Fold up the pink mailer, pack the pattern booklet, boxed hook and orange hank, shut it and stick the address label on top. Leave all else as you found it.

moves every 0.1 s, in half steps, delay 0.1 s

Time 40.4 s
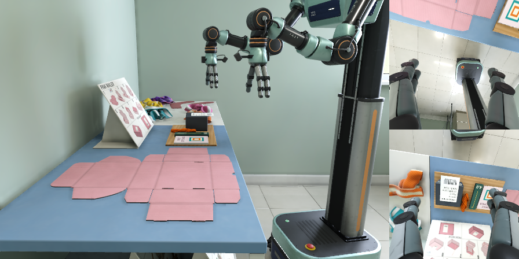C514 R515531613500600500517500401126t500425646i512574647m488574647e592485630 L548527504500600500483500599126t500575645i512426647m488426647e623493518

R503498501 L503498501
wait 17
R504498503t500501500i500499500m500499500 L503498501500504500500t500499500i500501500m500501500
R509504509t500509500i500491500m500491500 L506504499500524504500t500491500i500509500m500509500
R514512515498500501500t500512500i500488500m500488500 L511510499498548510500t500488500i500512500m500512500
R520516517497500499500t500511499i500489499m500489499 L513514498497560513500t500489500i500511500m500511500
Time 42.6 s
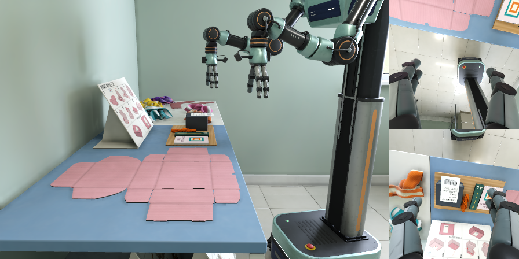C514 R515532614500600500517500401120t500431646i512568647m488568647e592486630 L549528504498600500494500600120t500569646i512432647m488432647e624494517

R520514519496500500500t500508499i500490499m500490499 L513512498498562510500t500492500i500511500m500511500
R519514520t500506500i500489500m500489500 L513514498498564510500t500494500i500511500m500511500
R516516519497500499500t500506500i500488500m500488500 L512514496499562512500t500494500i500511500m500511500
R518516518497500499500t500506500i500488499m500488499 L512514496499562512500t500494500i500511500m500511500
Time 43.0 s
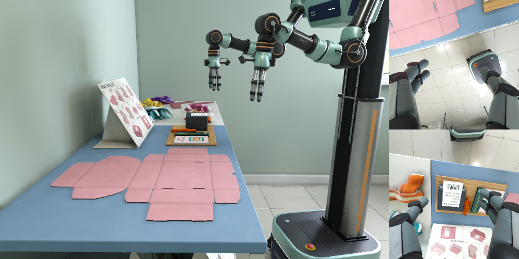C514 R519535617500600498517498401095t500442646i512554647m488554647e596489634 L551531504491600501538503593095t500559646i512446647m488446647e630496516

R518516518497500499500t500507500i500488495m500488495 L512514496498562510500t500493500i500511496m500511496
R520514517t500508500i500487489m500487489 L513514498496562511500t500492500i500511492m500511492
R518514518497500499500t500509500i500487486m500487486 L513514498499562512500t500492499i500513485m500513485
R519516520496500500500t500509496i500491489m500491489 L513514496499562512500t500491496i500511487m500511487
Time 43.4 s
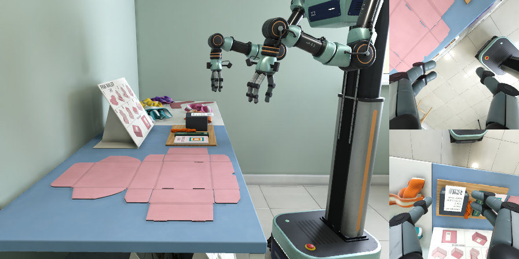C514 R522538621501600496517496402069t500450646i512536639m488536639e599492637 L552535503485599505573508567072t500550646i512461641m488461641e637498513

R518514518t500509492i500497494m500497494 L512512496499562512500t500491493i500504493m500504493
R519516520497500499500t500509488i500499498m500499498 L512514496498564510500t500491489i500502497m500502497
R519516520497500499500t500511490i500499500m500499500 L511516499498562510500t500488488i500499500m500499500
R518516518t500510499i500495499m500495499 L512518501497562508500t500488496i500504498m500504498
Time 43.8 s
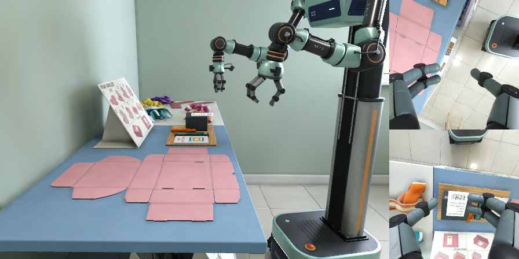C514 R526542625501600493517493402048t500465634i512530631m488530631e603494642 L555538502481597513596516524049t500535635i512469631m488469631e643498507

R518516518497500499500t500496504i500499500m500499500 L511520504495562507500t500503503i500501500m500501500
R518514518497500499500t500498500i500501500m500501500 L509520505494564505500t500503499
R519514520496500500500t500501493 L508520507493562504500t500500495
R518514518t500505495i500498500m500498500 L508520507493562504500t500496495i500501500m500501500
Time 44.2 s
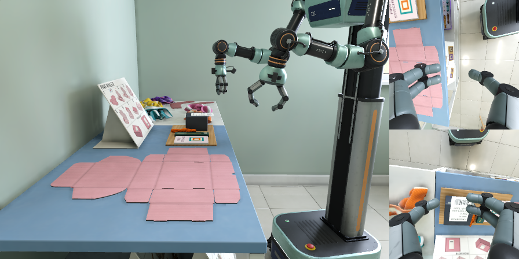C514 R529546628502600491517491402046t500466633i512529630m488529630e607496646 L556543503484597517596519480046t500534632i512470631m488470631e644498506

R519516520t500510496i500492497m500492497 L509520509493564504500t500492498i500507498m500507498
R518516518497500499500t500499499i500499500m500499500 L509520509493562504500t500499499i500500499m500500499
R518516518t500498499i500503501m500503501 L508520507493562504500i500498500m500498500
R518516518497500499500 L508522507493562504500
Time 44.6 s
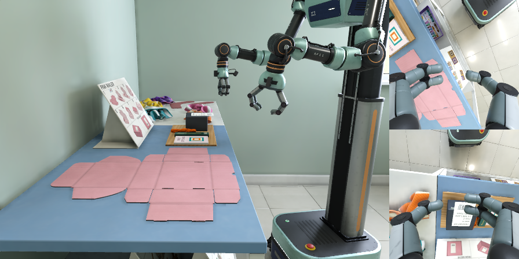C514 R533550632502599490517490402040t500470630i512527630m488527630e610498650 L558547505489598518577519440041t500530630i512472630m488472630e642498509

R518514518496500500500 L509520509493562504500
R520516519 L509522509491564504500
R518514518 L509520509493560504500
R512508512 L507512505495538503500
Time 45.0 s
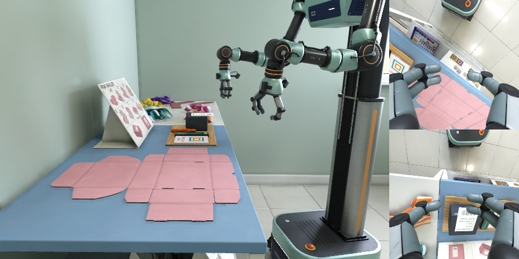C514 R536553635502599488517488402043t500469630i512529631m488529631e614499654 L559552506495599516544517412043t500531630i512470630m488470630e641499512

R504500504498500501500
hold
hold
hold
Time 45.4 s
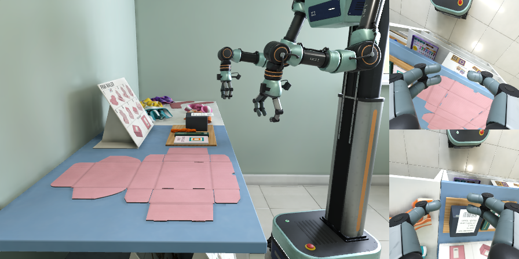C514 R537553636502599487517487402043t500469630i512529631m488529631e614499655 L560553506495599516538516409043t500531630i512470630m488470630e641499512

hold
R503498501
L503496501
hold
R503498501
L503498501
hold
R506502504 L504504503498514501500
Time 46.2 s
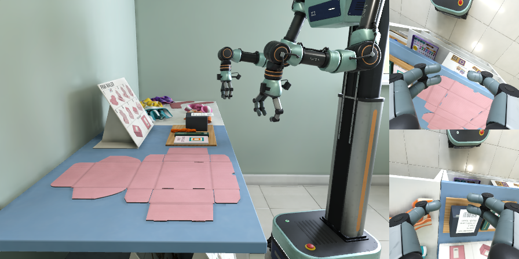C514 R537553636502599487517487402043t500469630i512529631m488529631e614499655 L560553507495599516538516409043t500531630i512470630m488470630e641499512

R512508512 L507512505496538502500
R513510513497500499500 L507514505495542503500
L506506504496526500500
hold
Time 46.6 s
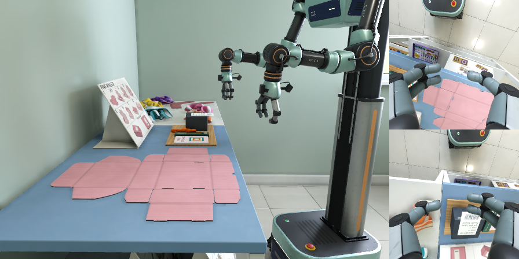C514 R538555638502599486517486402043t500469630i512529631m488529631e616499658 L561555507497599514518514403043t500531630i512470630m488470630e641499514

R502498499 L500498500500500500500
hold
hold
hold
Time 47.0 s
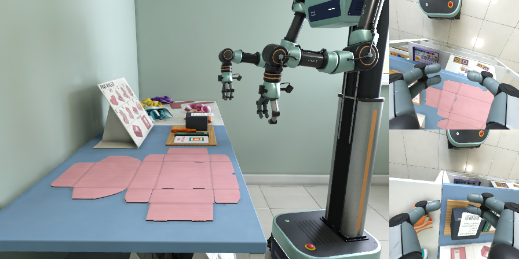C514 R538555638502599486517486402043t500469630i512529631m488529631e616499657 L561555507498599514517514402043t500531630i512470630m488470630e640499514

hold
B502503499
B505509498
B510517497
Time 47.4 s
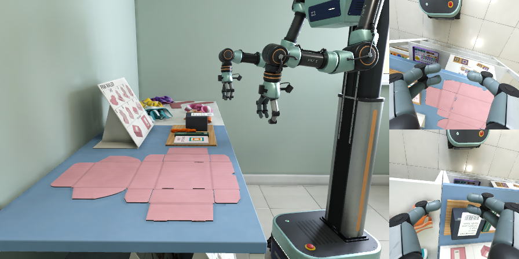C514 R538555638502599486516486402043t500469630i512529631m488529631e616499657 L560555507498599514517514402043t500531630i512470630m488470630e640499514

B514524495
B518531494
B522537493
B526542491
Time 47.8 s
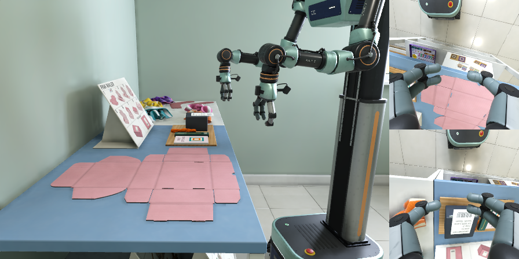C514 R535555628502599486515486402043t500469630i512529631m488529631e613499648 L555555497498599514515514402043t500531630i512470630m488470630e635499505

B528546490
B531552489
B533556489
B536560487
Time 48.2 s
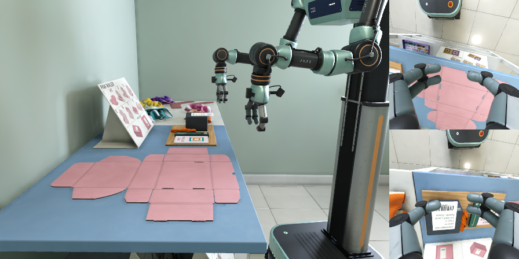C514 R527555610502599486512486402043t500469630i512529631m488529631e606499629 L543555479498599514512514402043t500531630i512470630m488470630e625499485

B538562487
B539564487
B538564487
B538564486
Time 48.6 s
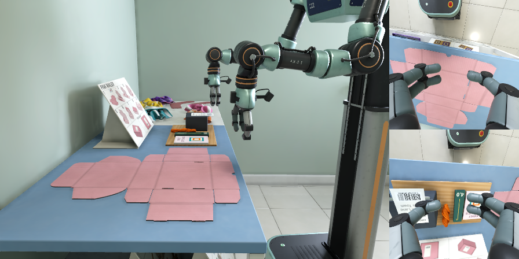C514 R516555587501599486508486401043t500469630i512529631m488529631e597499604 L528555455499599514509514401043t500531630i512470630m488470630e610499459

B538563487
B539565487
B536561487
B535559487
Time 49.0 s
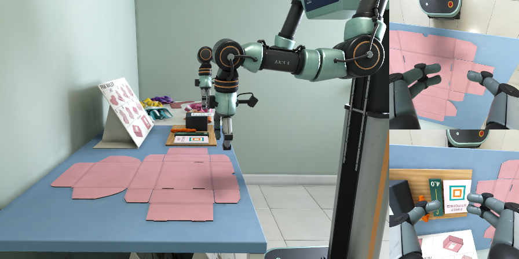C514 R505555565501599486505486401043t500469630i512529631m488529631e586499578 L512555432499599514505514401043t500531630i512470630m488470630e594499433

B533554489
B531551490
B528547490
B524540491
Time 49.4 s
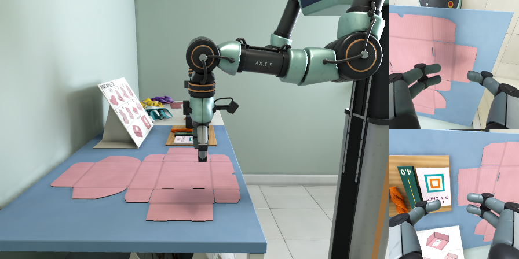C514 R494555543500599486501486401043t500469630i512529631m488529631e574499551 L495555411500599514501514401043t500531630i512470630m488470630e575499406

B521534493
B517528494
B513522496
B509515497
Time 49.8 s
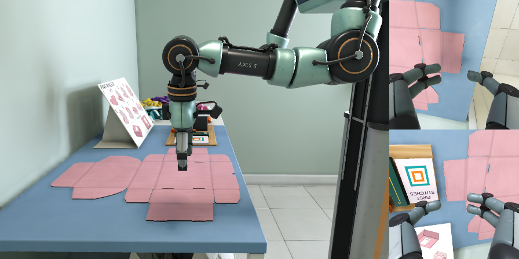C514 R488555533500599486499486401043t500469630i512529631m488529631e568499540 L487555401500599514500514401043t500531630i512470630m488470630e567499395

B504508498
hold
hold
hold
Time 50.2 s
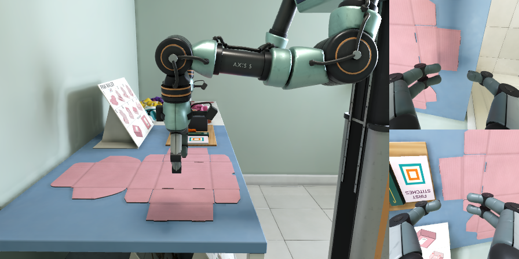C514 R487555532500599486499486401043t500469630i512529631m488529631e567499538 L486555400500599514499514401043t500531630i512470630m488470630e566499393

hold
hold
hold
hold
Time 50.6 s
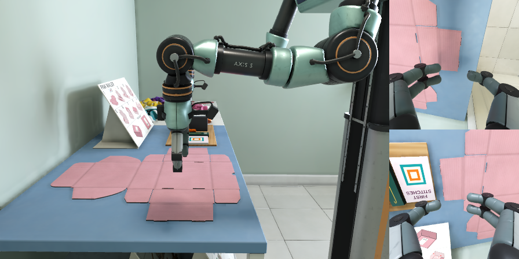C514 R487555532500599486499486401043t500469630i512529631m488529631e567499538 L486555400500599514499514401043t500531630i512470630m488470630e565499393

hold
hold
hold
hold
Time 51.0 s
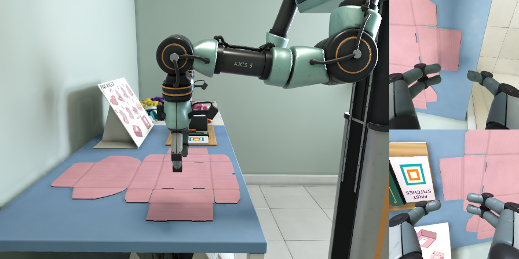C514 R487555532500599486499486401043t500469630i512529631m488529631e567499538 L486555400500599514499514401043t500531630i512470630m488470630e566499393

R502508499e497508499 L502508499e498508501
R502520499e497522499 L502522499e498522501
R502536499e497536499 L503536501e498536501
R502548499e497544499 L501548502e496544502
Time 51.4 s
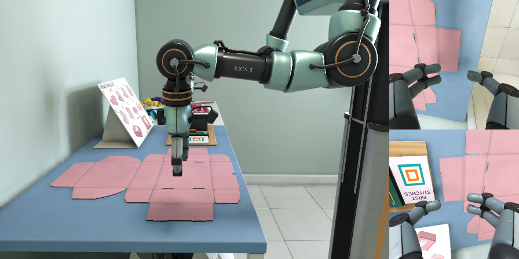C514 R487558532500599486499486401043t500469630i512529631m488529631e567501538 L486558400500599514499514401043t500531630i512470630m488470630e566501393

R501554502e497546499 L501554502e496546502
R503550501e497546499 L502550499e498546501
R502542499e497544499 L502542499e497544499
R502542499e497544499 L502540499e498544501
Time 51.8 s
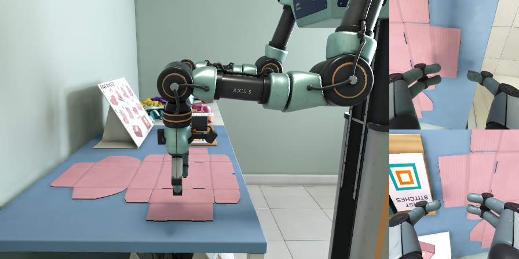C514 R487570532500599486499486401043t500469630i512529631m488529631e567512538 L486570400500599514499514401043t500531630i512470630m488470630e565512393

R502544499e497544499 L503544501e498544501
R503542501e497544499 L503544501e498544501
R501540502e497542499 L502542499e498542501
R503540501e498542501 L502540499e497542499
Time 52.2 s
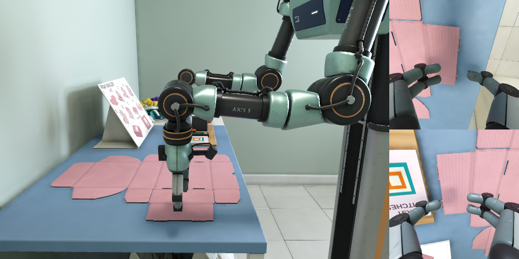C514 R487579532500599486499486401043t500469630i512529631m488529631e567521538 L486579400500599514499514401043t500531630i512470630m488470630e565521393

R502534499e497542499 L502532499e497542499
R502522499e498538501 L502522499e497538499
hold
hold
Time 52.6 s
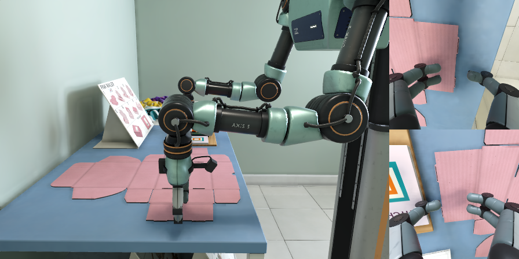C514 R487584532500599486499486401043t500469630i512529631m488529631e567529538 L486584400500599514499514401043t500531630i512470630m488470630e565529393

hold
L503500501
hold
R503500501 L501500502
R504504507 L502502508
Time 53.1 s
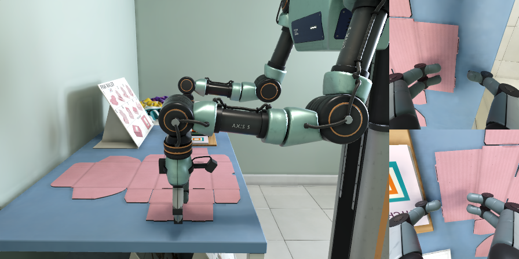C514 R487584532500599486499486401043t500469630i512529631m488529631e567528538 L486584400500599514499514401043t500531630i512470630m488470630e565528393

R506506513 L504504512
R509506513 L505504515
R508504512 L504504513500502500500
R505502506
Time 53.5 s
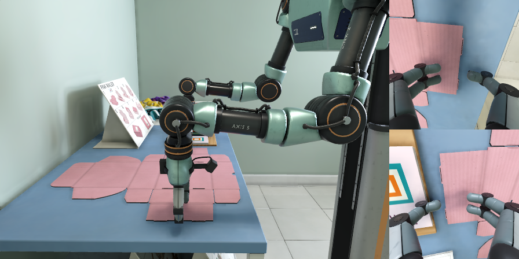C514 R488585534500599486499486401043t500469630i512529631m488529631e568528539 L486585402500599514499514401043t500531630i512470630m488470630e566529394

hold
hold
hold
hold
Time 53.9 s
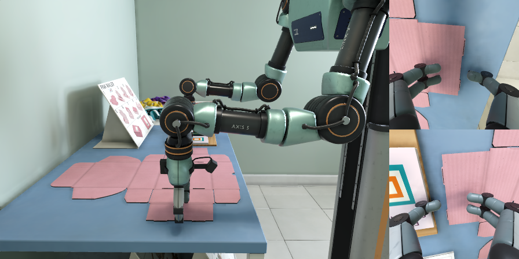C514 R488586535500599486499486401043t500469630i512529631m488529631e568528540 L486586403500599514498514401043t500531630i512470630m488470630e566529395

R503500501 L503500501
R502504499 L503504501
R502508499 L503508501
R501510497 L501510502
R501510497 L501512502
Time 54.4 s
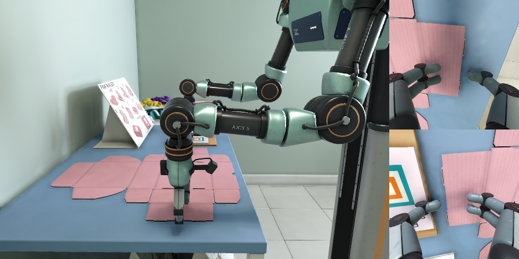C514 R488587535500599486499486401043t500469630i512529631m488529631e568528540 L486587403500599514498514401043t500531630i512470630m488470630e566529396

R502498499 L502494499
hold
Rt500501500
hold
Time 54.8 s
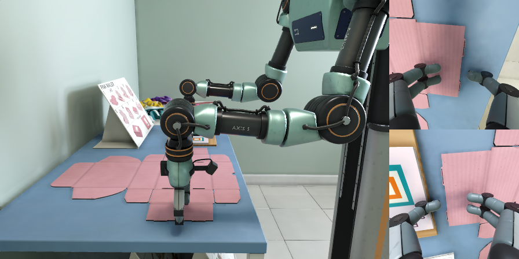C514 R488587535500599486499486401044t500469630i512529631m488529631e568528540 L486587403500599514498514401043t500531630i512470630m488470630e566529395

hold
hold
R502502495500502500500 L499502507
R502504490 L495506513
R502504486500502500500 L497504517
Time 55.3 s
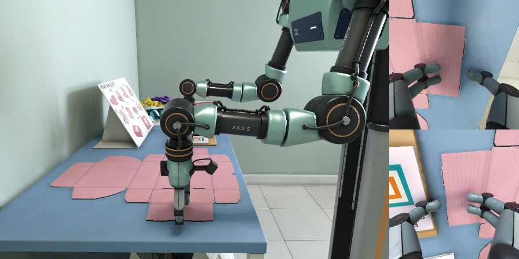C514 R488587534500599486499486401043t500469629i512529631m488529631e568528539 L486587403501599514498514401043t500531630i512470630m488470630e566529396

R503504483 L498500514
R504504485t500501500 L500498513
R503504487 L500498509
R501498493 L502498508
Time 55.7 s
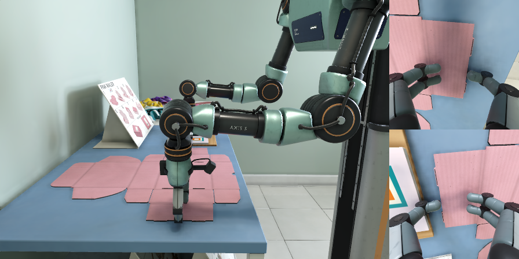C514 R488588532500599487498487401043t500469629i512529631m488529631e568529537 L486588406501599514498514401043t500531630i512470630m488470630e565529399

R501496493 L503498505
R503496496 L504496503
R502494499 L503494501
R501492502 L502494499
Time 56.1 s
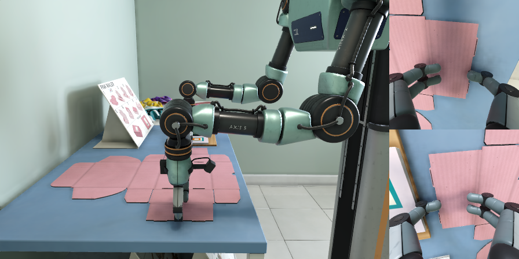C514 R488588530500599486498486401043t500469629i512529631m488529631e568529536 L486587408500599514498514401043t500531630i512470630m488470630e565529400

R500492500 L502492499
R502490499 L502490499
R502486499 L502488499
R502482499 L502484499
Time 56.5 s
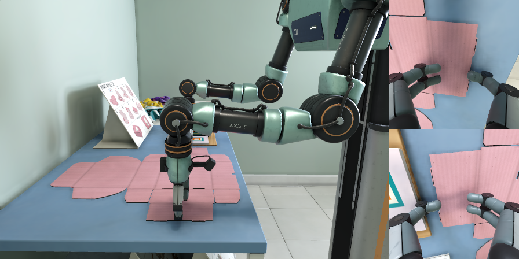C514 R488586530500599486498486401043t500469629i512529631m488529631e568529536 L486586408500599514498514401043t500531630i512470630m488470630e565529399

R502480499 L501478502
R501474497 L500472504
R501468493 L502468508
R502464486497500499500 L502464513503500501500
